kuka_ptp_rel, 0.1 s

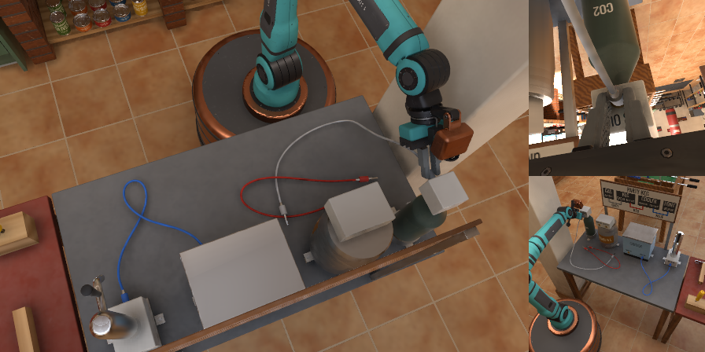R joints 7 -12 107 -12 36 16, 693 -103 277, 73 -21 -65, 27 96 0, 15. Camera 723 -667 1161, -25 26 -93, 59 80 7

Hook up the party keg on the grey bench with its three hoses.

PTP_REL {A1 0.00, A2 0.05, A3 -0.09, A4 0.06, A5 0.23, A6 -0.06}
GRIP(34.2)
